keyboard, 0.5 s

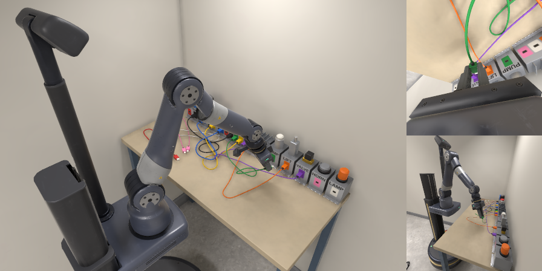R 239 826 881, 39 91 14, -33 0 94, 17. Base. Camera 939, -2 60 80, 100 3 0

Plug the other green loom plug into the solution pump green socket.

> d15 f38 w86 q21 j1 x17
